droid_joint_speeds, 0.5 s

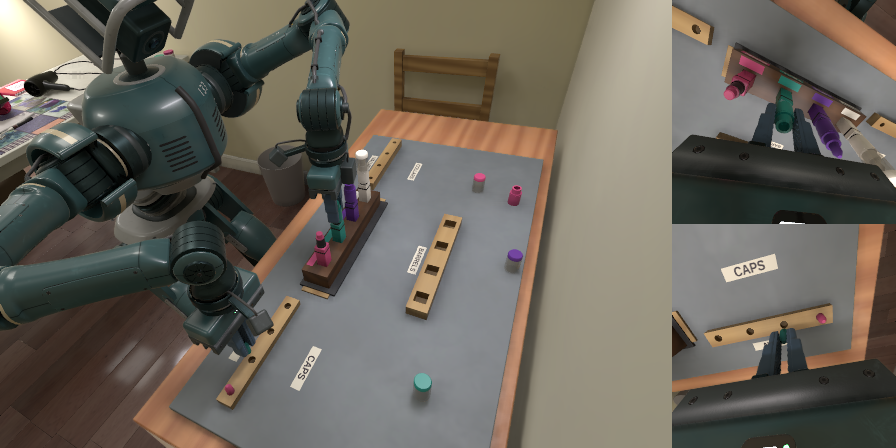R joints 111 64 -110 108 -81 87 42, 430 -314 75, -1 0 -100, 0 -100 0, 10. L joints 116 5 -108 79 119 -81 81, 459 -32 126, -1 1 -100, -22 97 1, 23. Torso joints 291. Base. Camera 752 -512 604, -39 63 -67, 89 43 -11

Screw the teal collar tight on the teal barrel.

[0.00, 0.00, 0.00, 0.00, 0.00, 0.00, 0.00, 1.00, -0.12, 0.03, 0.16, 0.01, -0.17, -0.11, -1.26, 0.89, 0.001, 0.000, 0.000, 0.000]
